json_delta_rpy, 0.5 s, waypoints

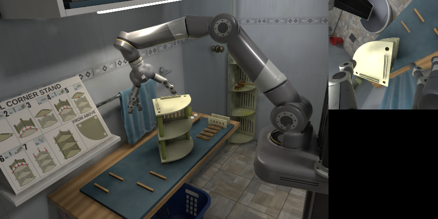R 621 -42 351, -28 -19 -94, 81 49 -34, 149, tips 0 -88 176, 30 123 158, 0 84 179, -30 125 157. Base. Camera 100 949 802, 40 -82 -42, -91 -40 -9

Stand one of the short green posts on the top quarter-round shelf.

{"arm": {"position": {"x": -2.0, "y": -58.9, "z": 25.0}, "rotation": {"roll": -1.0, "pitch": -2.9, "yaw": 4.7}, "grip": 0.74, "thumb": {"thumb_x": 0.0, "thumb_y": 16.0, "thumb_z": -0.6}, "index": {"index_x": 0.0, "index_y": 1.1, "index_z": -0.9}, "middle": {"middle_x": 0.0, "middle_y": -23.1, "middle_z": -0.6}, "ring": {"ring_x": 0.0, "ring_y": -0.9, "ring_z": 0.1}}}
